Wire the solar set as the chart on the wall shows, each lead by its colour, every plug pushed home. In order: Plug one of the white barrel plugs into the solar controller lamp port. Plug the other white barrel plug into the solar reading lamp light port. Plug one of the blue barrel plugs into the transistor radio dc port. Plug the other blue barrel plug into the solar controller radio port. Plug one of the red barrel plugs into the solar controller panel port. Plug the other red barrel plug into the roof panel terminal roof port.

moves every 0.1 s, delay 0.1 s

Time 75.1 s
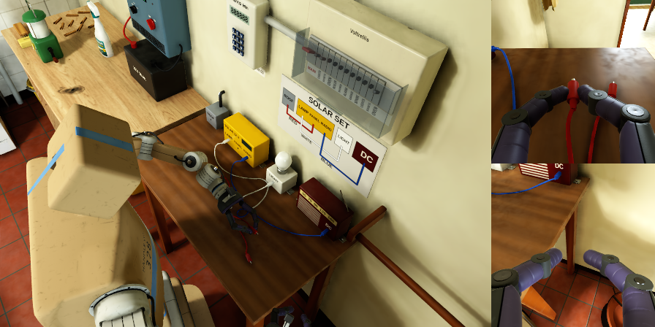C549 R535757345544553573585502447022t500480646i500519646e469739258 L504772429573528438436500423006t500512646i500489646e399745490

L480499552500472500500t500468480i500544467
L480499551500472499500t500466477i500547462e455495503
L480499551500473499500e462495500
L481499550500473500500
L481499551500472500500
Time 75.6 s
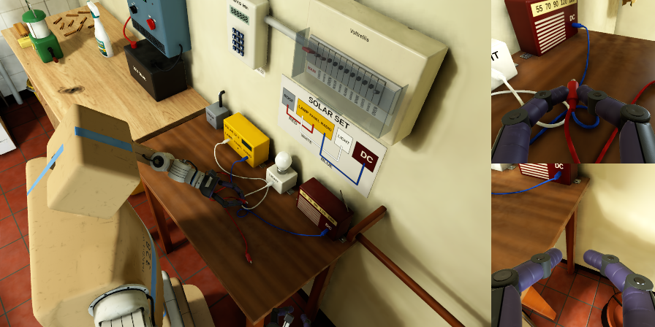C549 R536758345544553573585502447022t500480646i500519647e470740258 L495772455593529476475500403005t500511645i500489646e376742492

L482499552500471499500
L482499551501472499500
L482499551501472500500
L482500551500472500500e494516480
L483500552500471500500e500519477
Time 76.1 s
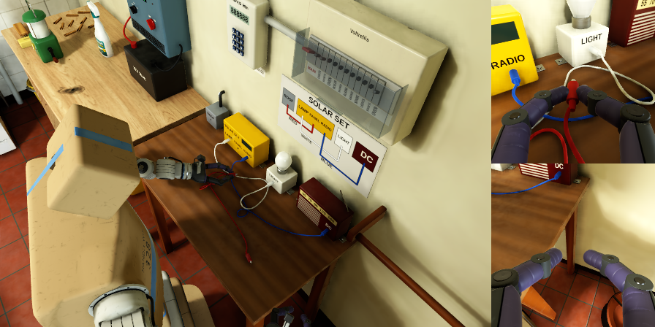C549 R536757345544553572585502447022t500480646i500519646e470740258 L485771484593529524525500403005t500511645i500489646e366746485

L484501550501472500500e507522475
L490506543501478500500e512521478
L498511533500484500500e516517484
L504511521500491500500
L506510511
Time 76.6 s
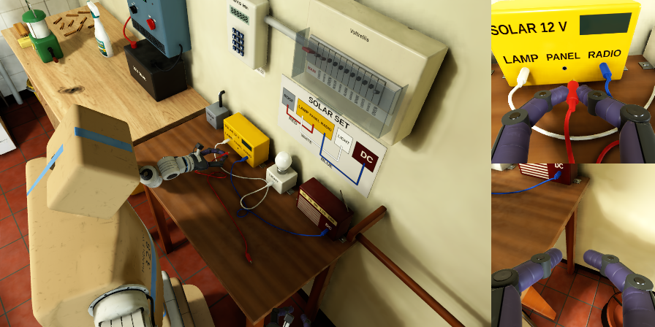C549 R536757345544553572585502447022t500480646i500519646e470739258 L480774507577529557560499420005t500511645i500489646e371754476

L504506504t500468480i500546465
Lt500473485i500540473
Lt500479489i500533480
Lt500484493i500526487
hold
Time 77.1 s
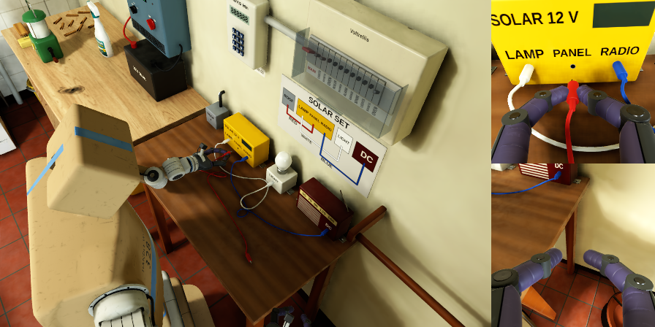C549 R536757345544553572585502447022t500480646i500519646e470740258 L482776509576529558561500421006t500511645i500489646e373754476

Lt500483492
hold
L502499502500499500500
L506500505
L509500507501498499500
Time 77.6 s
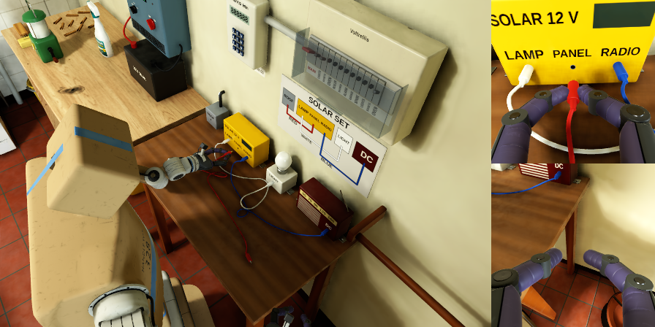C549 R536758345544553572585502447022t500480646i500519646e470740258 L483777510575529559562500421007t500512646i500489646e374755476

L510500508
L509499507
L507498506
L505499505
L505499505
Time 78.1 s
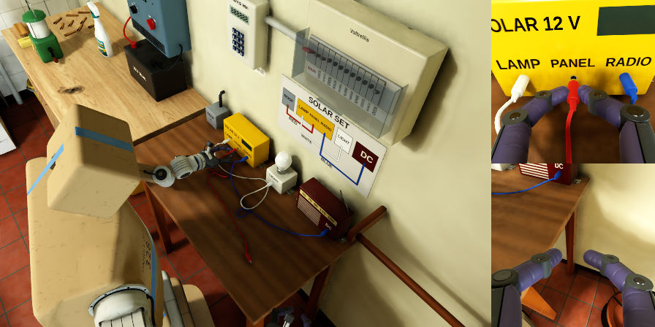C549 R536757345544553572585502447022t500480646i500519646e470739258 L488777514575528560563500422006t500512646i500489646e379756476

L505498505
L507498506t500479489i500531482
L508498507t500476487i500535478
L509497508t500473484i500539474
L509497508t500470482i500542470
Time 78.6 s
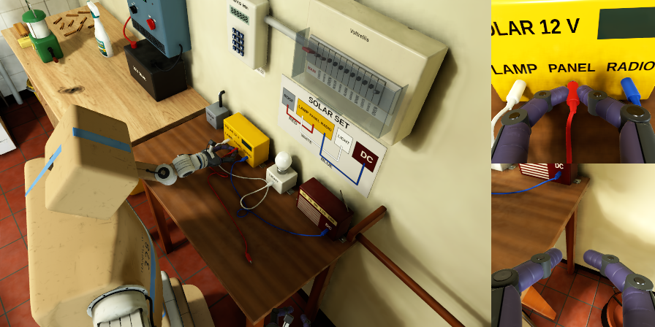C549 R535757344544553573585502447022t500480646i500519646e470740258 L490777515575528560563500422005t500511645i500489646e381756476

L507499507t500467479i500546465
Lt500467478i500547463
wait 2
L501499502t500482491i500528485
L498499500t500500501i500501500
L498499500t500502500i500499500
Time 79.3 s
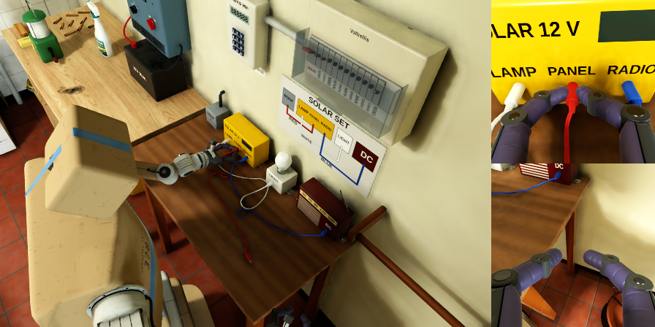C549 R536758345544553572585502447022t500480646i500519646e470740258 L490777515575528560563500422006t500511645i500488646e381756476

L499499500t500504500i500497500
Lt500506500i500495500
Lt500507500i500495500
Lt500504500
Lt500501500
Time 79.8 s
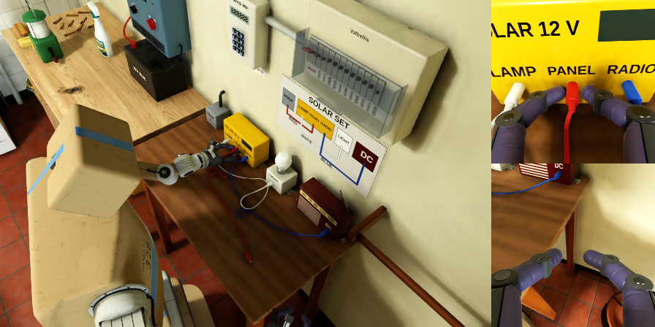C549 R536758345544553572585502447022t500480646i500519646e470740258 L490777515575528560563500422021t500519645i500481646e381756476

Lt500500501
L498499499
hold
hold
hold
L496492498
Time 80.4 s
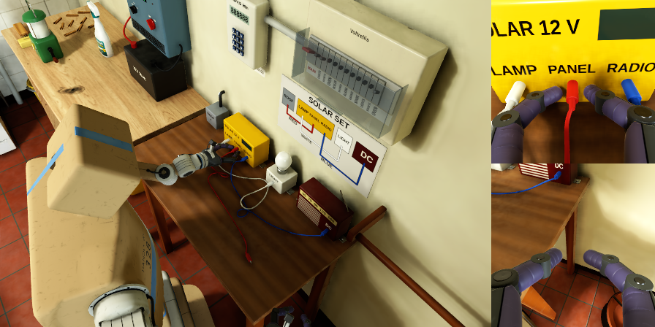C549 R536758345544553572585502447022t500480646i500519647e470739258 L490777515575528560563500422022t500519646i500481646e381756476

L493484494e495497505
L491477486500503500500
L491475477500507501500
L496483465499515502500
L502493454498522503500
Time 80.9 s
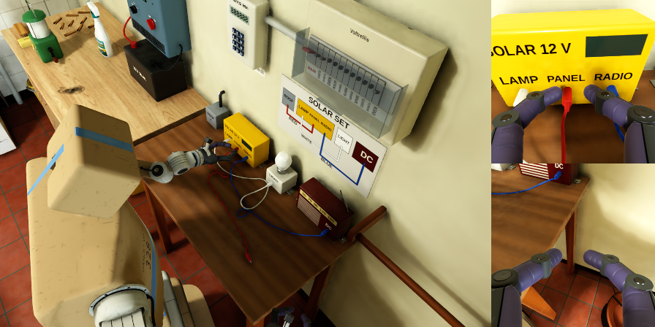C549 R536757345544553572585502447022t500480646i500519646e470740258 L487768507579529554556500417022t500519646i500481646e374752480

L506499449498526503500
L507500447498528503500e495473527
L507500447499528504500e503474526
L507501445499528505500e509479523
L507501446499528504500e515485518
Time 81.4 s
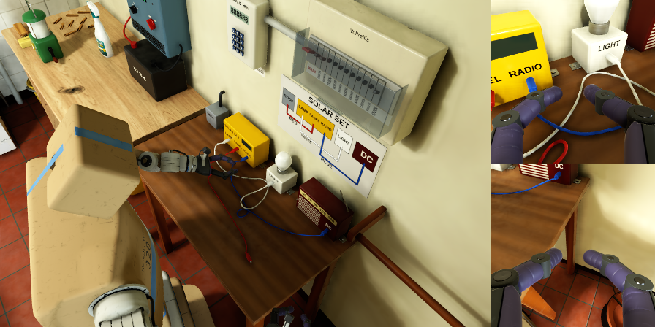C549 R536757345544553572585502447022t500480646i500519646e470740258 L491767478593535512513501401022t500519646i500481646e373741492

L507501446500528504500
L507501446500528505500
L508501446500529505500
L508500447501529505500
L508500447502528504500
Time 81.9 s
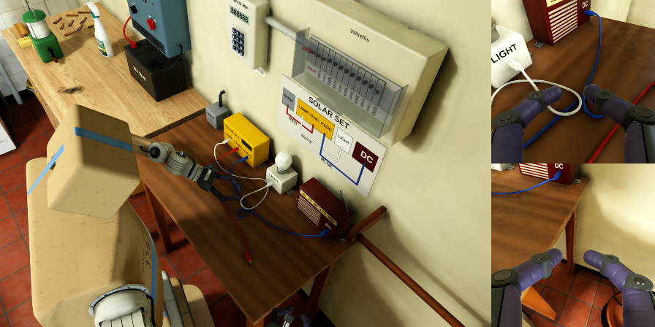C549 R536757345545553572585502447022t500480646i500519647e470740258 L495769448584542467464501407022t500519646i500481646e387739496

L509500445502528504500
L509500445502528504500
L510500445503528504500
L509500447503527503500
L508503451503525503500
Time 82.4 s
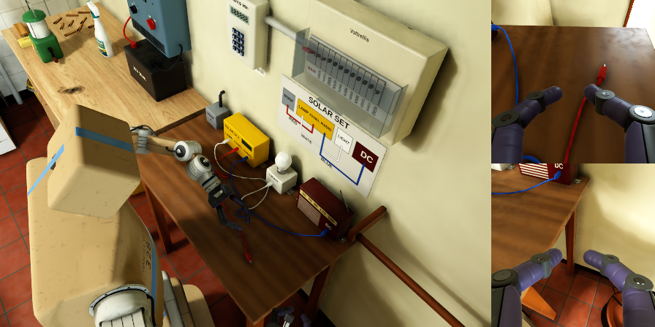C549 R536758345545553572585502447022t500480646i500519646e470740258 L500770418556549433423501436022t500519646i500481646e415740489

L507507457503522502500
L504511474502513501500
L501511490501505501500e512497492
L498507498500502500500
hold
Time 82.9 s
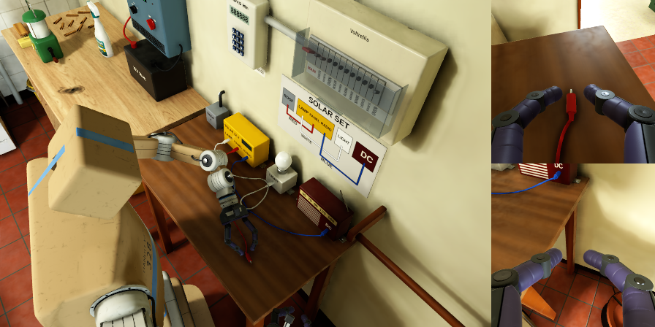C549 R536758345544553572585502447022t500480646i500519646e470739258 L502775403535553423409500459022t500519646i500481646e429738482

hold
L500499500
hold
hold
hold
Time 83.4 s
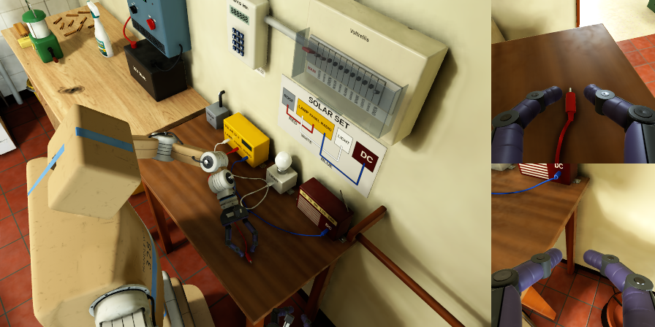C549 R536758345544553572585502447022t500480646i500519647e469740258 L502775402535553423409500459022t500519646i500481646e429738482

hold
hold
L498499502
hold
L499498501
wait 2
L499502500496500499500
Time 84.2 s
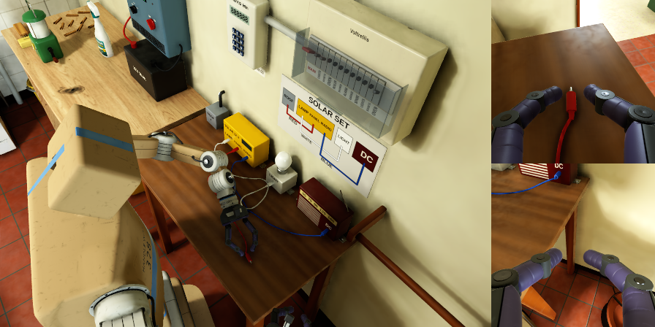C549 R536758345544553572585502447022t500480646i500519646e470740258 L502775403535553423409500459022t500519646i500481646e429738482

L500505500492500497500
L500509501488500495500
L500511501486500494500
L500514501488499494500
L499516501490499495500
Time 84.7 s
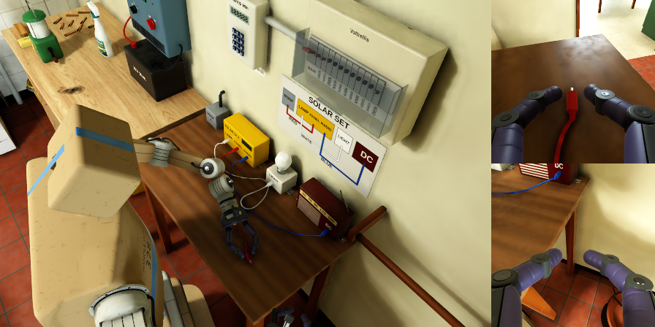C549 R536758345544553572585502447022t500480646i500519646e470740258 L503780403538533414409500459022t500519646i500481646e424745479

L499513501494500497500
L499507500
hold
L498500501
hold
hold
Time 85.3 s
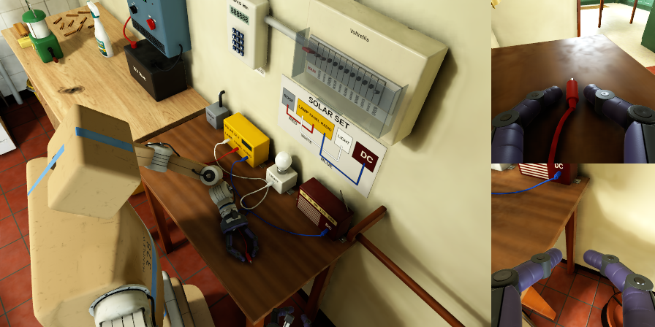C549 R536758345544553572585502447022t500480646i500519646e470740258 L503784403539528412409500459022t500519646i500481646e423746477

Lt500495500i500504501
L498500502
Lt500494500i500505500
L499499501t500494499i500506499
L499492501t500493499i500506499
L499484502t500494500i500506500
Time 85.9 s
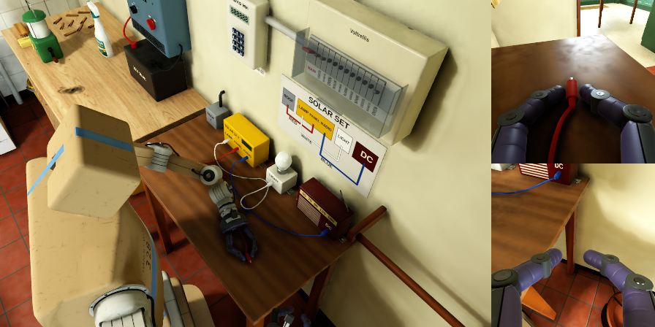C549 R536758345544553572585502447022t500480646i500519646e470740258 L503784403539528412409500459011t500513646i500486647e423746478

L497475504500499500500t500493497i500511496
L495470510500496500500t500480489i500531482
L489477523500492500500t500469478i500545465
L484487537499487500500t500466476i500547461
L480495546499484500500i500548462e450499523
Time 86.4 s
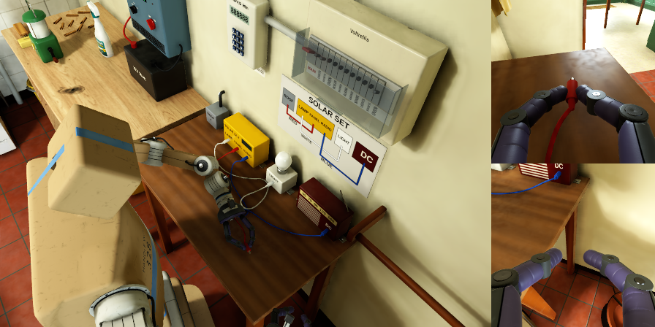C549 R536758345544553573585502447022t500480646i500519646e470740258 L500773410547529416413500451005t500510645i500488646e411746486

L479498550500482499500t500468478e447495521
L479498548500483499500i500548461e449492516
L479498549499482500500e450489513
L480499549499482500500e453486511
L480499549500482499500
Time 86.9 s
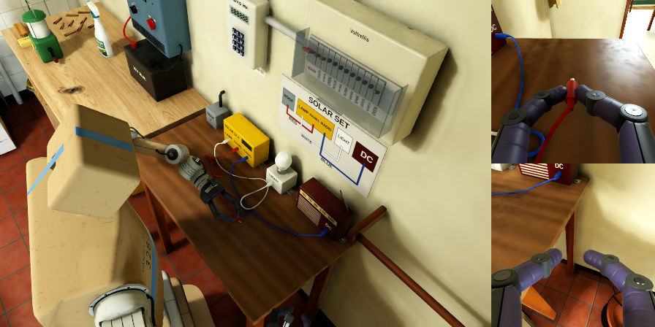C549 R536758345544553573585502447022t500480646i500519647e470740258 L490772437571529436433499425005t500509645i500488646e383740495

L480499548500483499500
L480499548500482500500
L480499548500482500500
L480499548500482500500
L480499549500482499500
